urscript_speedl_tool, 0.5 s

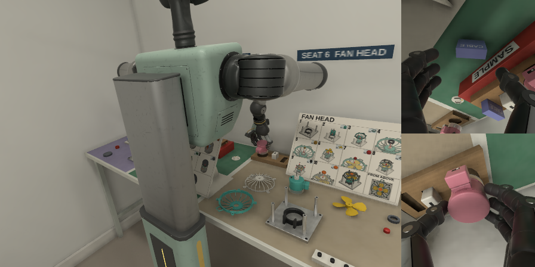R 265 565 1179, 13 95 29, -55 -17 82, 55, tips 0 -36 145, 23 30 146, 0 36 147, -23 30 146. L -97 552 1257, 11 99 -2, 10 1 100, 82, tips 0 50 145, 23 -49 147, 0 -49 147, -23 -49 147. Base. Camera 655, -4 37 93, 99 12 0

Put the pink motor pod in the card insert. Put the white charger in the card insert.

speedl(in_tool([0.000, 0.000, 0.000, 0.00, 0.00, 0.00]), a=5) # right
rq_move(175) # right
set_thumb([0.000, 0.003, -0.002]) # right
set_index([0.000, 0.000, 0.000]) # right
set_middle([0.000, -0.002, 0.000]) # right
set_ring([0.000, -0.001, 0.000]) # right
speedl(in_tool([0.014, 0.007, 0.008, -0.02, 0.01, -0.02]), a=5) # left
rq_move(90) # left
set_thumb([0.000, 0.000, 0.000]) # left
set_index([0.000, 0.000, 0.000]) # left
set_middle([0.000, 0.000, 0.000]) # left
set_ring([0.000, 0.000, 0.000]) # left
set_base([0.000, 0.000, 0.000])
